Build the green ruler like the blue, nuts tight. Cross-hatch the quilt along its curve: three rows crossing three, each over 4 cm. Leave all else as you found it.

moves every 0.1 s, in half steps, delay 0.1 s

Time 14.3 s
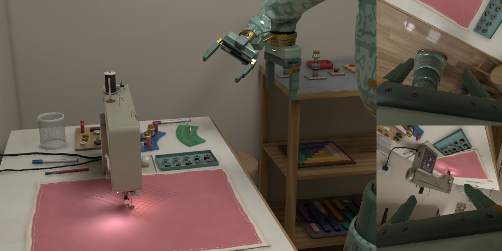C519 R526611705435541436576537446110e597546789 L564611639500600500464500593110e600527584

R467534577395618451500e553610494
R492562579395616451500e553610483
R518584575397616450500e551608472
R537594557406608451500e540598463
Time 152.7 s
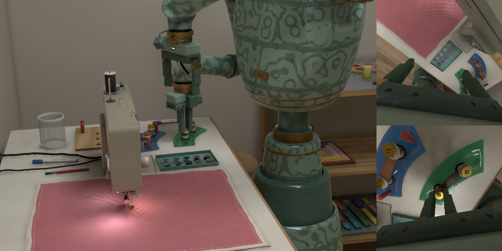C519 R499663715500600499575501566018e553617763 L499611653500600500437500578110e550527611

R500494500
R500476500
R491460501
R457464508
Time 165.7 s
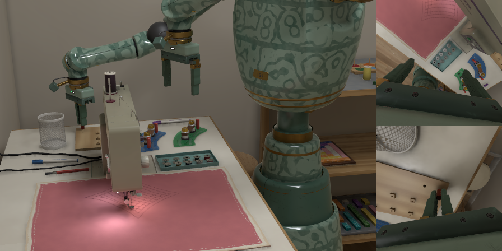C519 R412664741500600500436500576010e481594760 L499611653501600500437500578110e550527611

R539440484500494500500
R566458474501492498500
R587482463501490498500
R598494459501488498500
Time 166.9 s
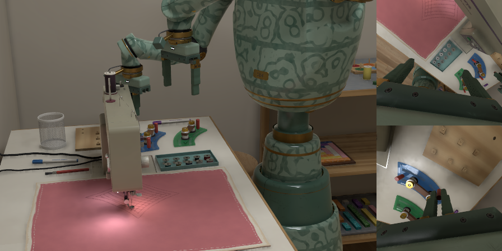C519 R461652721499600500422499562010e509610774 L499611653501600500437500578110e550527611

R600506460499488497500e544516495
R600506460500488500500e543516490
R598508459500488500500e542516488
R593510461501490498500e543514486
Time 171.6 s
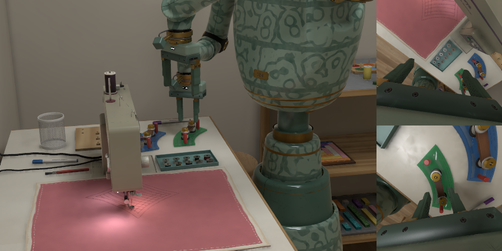C519 R502658723500600500405500530040e526606791 L499611653500600500437500578110e550527611

R500504500
hold
hold
R500500500
hold
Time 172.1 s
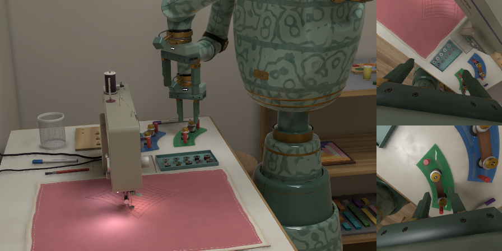C519 R502659723500600500405500531040e526606791 L499611653500600500437500578110e550527611

R500502500
R500512500
R500524500
R502528501
R502526501
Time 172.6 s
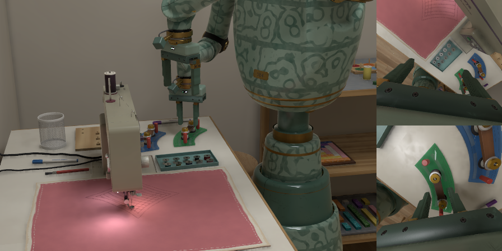C519 R502662723500600500405500531040e527606791 L499611653500600500437500578110e550527611

R502522501
R500520500500500500472
R500512500
hold
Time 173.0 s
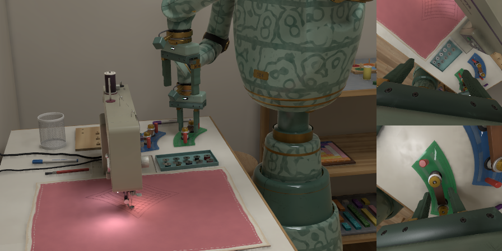C519 R502667723500600500405500530038e527606791 L499611653500600500437500578110e550527611

hold
hold
R500498500500500500494
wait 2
R500496500
R500480500e504502500
R501458498
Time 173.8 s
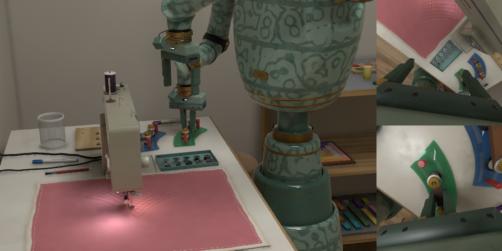C519 R502667723500600500405500530017e527607791 L499611653500600500437500578110e550527611

R503440488500504500500
R504430471500510500500
R505448441502524501500
R506472414502536501500e518552397
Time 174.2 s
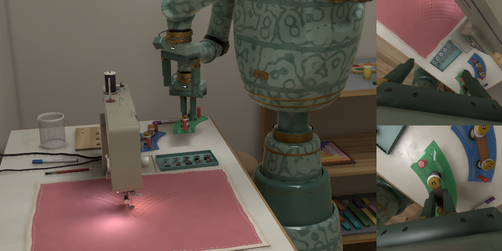C519 R503654719500600500407500536017e527608788 L499610653500600500437500578110e550527611

R508486399500540500500e530550378
R511490398497540501500
R513490399499542502500
R512488401499542502500
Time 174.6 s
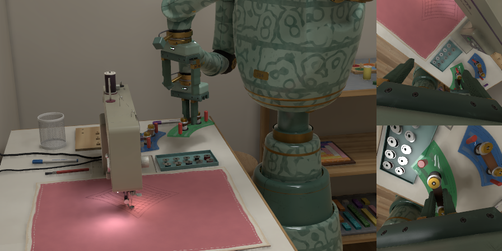C519 R504652698500600500421500562017e532618764 L499611653500600500437500578110e550527611

R510488404499540502500
R509490413498536499500
R507492431498528499500e496496438
R504494454499520502500e482496466
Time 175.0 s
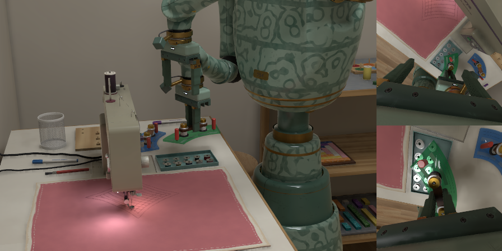C519 R506650679501600500442500581017e538619741 L499611653500600500437500578110e550527611

R502496479499510502500e486498487
hold
hold
hold
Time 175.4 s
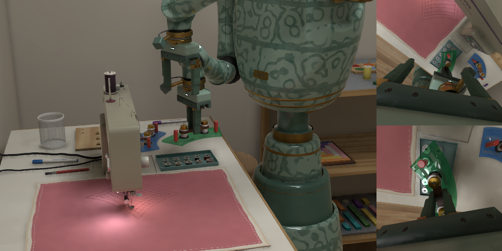C519 R507649674500600500447500585017e535619736 L499611653500600500437500578110e550527611

hold
hold
R500498500e490500502
Re474500511
Re463500515
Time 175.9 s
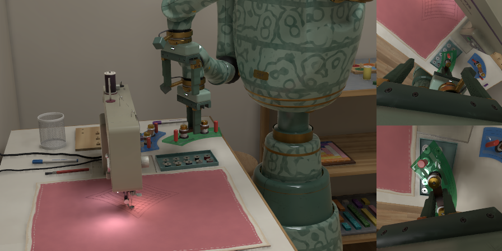C519 R507649674500600500447500585017e535619737 L499611653500600500437500578110e550527611

hold
hold
hold
B500501498
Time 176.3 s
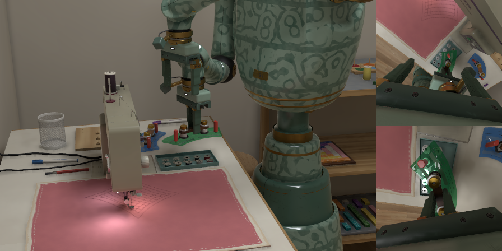C519 R507649674500600500447500585017e530619739 L499611653500600500437500578110e550527611

B503509490
B507521476
B511533462
B515544449
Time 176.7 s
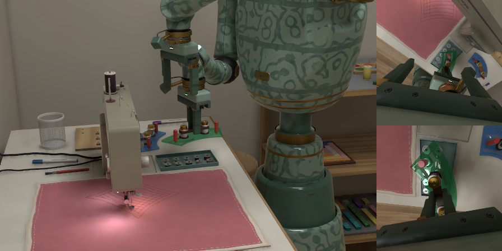C519 R507649673500600500451500587017e532619737 L498610652501600500441500581110e548527609

B519552439
B522557432
B523559430
B522558431
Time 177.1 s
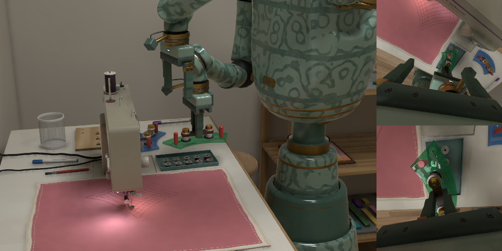C519 R509649664500600500468500595017e545619724 L496610645500600500456500590110e538527595

B521556434
B518549441
B514540452
B510529466
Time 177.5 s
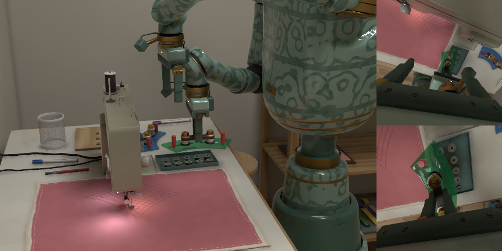C519 R509649656500600500486500599017e555619707 L493611639501600500474500597110e524527582

B506517480
hold
hold
hold
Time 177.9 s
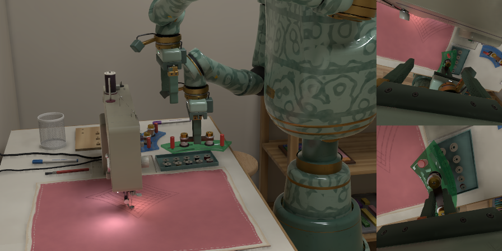C519 R508649654500600500491500600017e558619701 L492611638501600500479500598110e518527578

hold
hold
hold
hold
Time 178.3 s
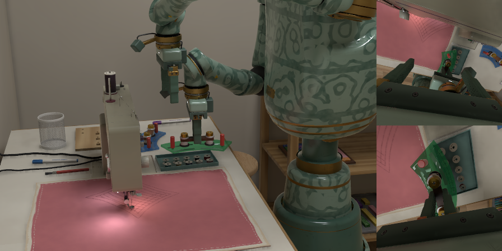C519 R509649654500600500491500600017e558619701 L492611638501600500479500598110e519527578

L505504493504494500492
L510508481510486498500
L519516467515478496500
L523522456522470494500
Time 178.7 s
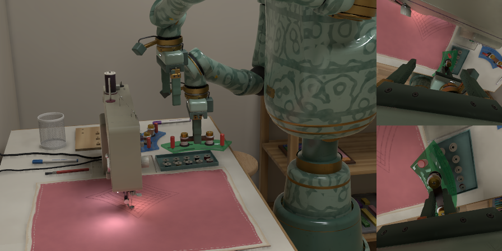C519 R509649654500600500491500600017e558619701 L493612636501600505472496596102e519528575

L527528446527462492500
L530530441530458491500
L531532437530454491500
L530530439530456491500
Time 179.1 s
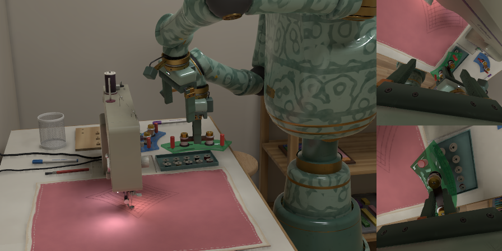C519 R509649654500600500491500600017e558619701 L499618624502597525446480582102e525536554

L530530439530456491500
L529528438530456491500
L529530436530456491500
L527530436530456491500
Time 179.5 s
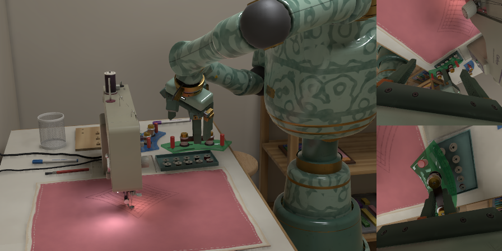C519 R509649654500600500491500600017e558619701 L504624611496588546421469553102e540547533

L527528437530456491500
L527528437530456491500
L525526441527460492500
L520522448524464495500
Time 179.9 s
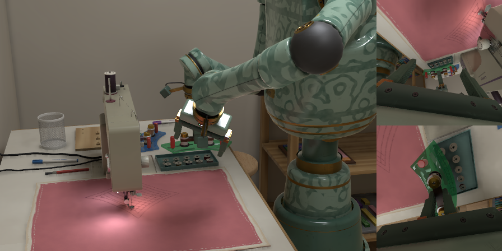C519 R509649654500600500491500600017e558619701 L510630598484577562408466518102e561555519

L515516461519474497500
L511512474512482497500
L505506489
hold
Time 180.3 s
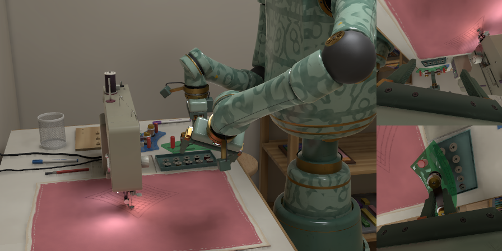C519 R509649654500600500491500600017e558619701 L513633590475570567405468497102e575559515

L499498502500500500500
hold
hold
L501498503502500501500
L502496512506498502500
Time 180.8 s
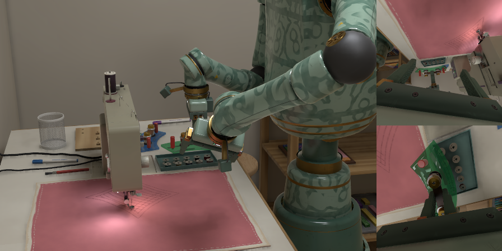C519 R509649654500600500491500600017e558619701 L513633590474569567405468497102e575559515

L499494523512494503500
L497488533516490503500
L495484542522488505500
L493478547526484505500
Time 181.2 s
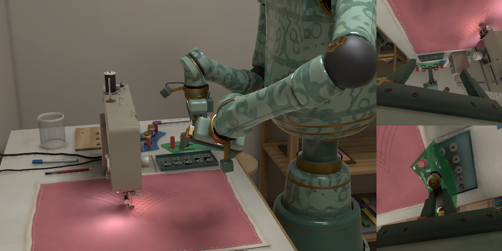C519 R509649654500600500491500600017e558619701 L512631595469562572406467489102e576561515

L492474544528478505500
L489472541531472504500
L487472531532466503500
L485474520532460501500
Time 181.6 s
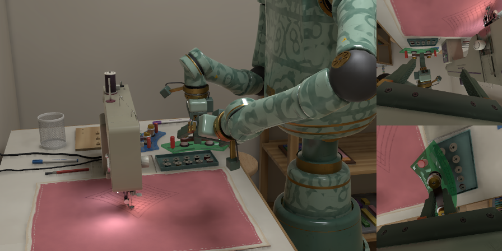C519 R509649654500600500491500600017e558619701 L510626604455545577411469466102e579568517

L484480506529456499500
L486488492526452496500
L490496476521450492500e552538516
L497506462518448488500e560536517
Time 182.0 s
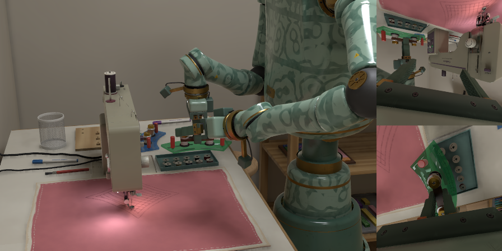C519 R509649654500600500491500600017e558619701 L506623604432532566427481434102e587577519

L505518452513450484500e560530517
L515526445508452482500e558524516
L522534442504454480500e556518515
L531536442502458479500e553512514
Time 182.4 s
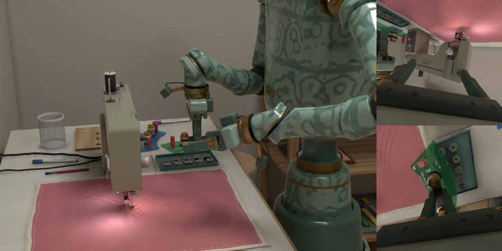C519 R509649654500600500491500600017e558619701 L508627594417537541454495411102e600583522

L536536446499464478500e549506512
L538534451499468478500e545504513
L538530457498474480500e539502510
L535526465496480483500e531500509
